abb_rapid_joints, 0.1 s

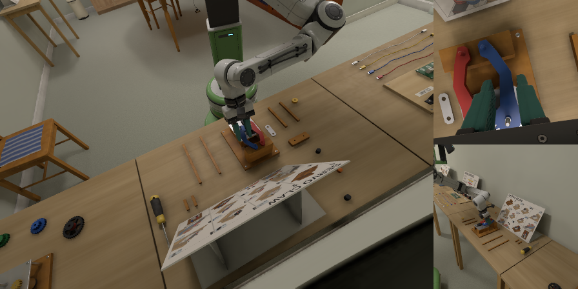R joints -57 63 104 120 -39 -89 101, 727 -40 88, 35 9 -93, 24 -97 0, 30. Torso joints 499. Base. Camera 1150 -99 648, -58 -6 -81, 11 98 -15
MoveAbsJ [-57.0,63.0,103.7,120.2,-39.3,-88.7,100.9], vmax, fine, tool0;
g_MoveTo 29.8;
Set_torso [499.4];
Set_base [0.0,0.0,0.0];

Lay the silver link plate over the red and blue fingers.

MoveAbsJ [-58.4,63.0,99.6,122.6,-42.6,-92.3,98.3], vmax, fine, tool0;
g_MoveTo 69.8;
Set_base [0.0,0.3,0.0];
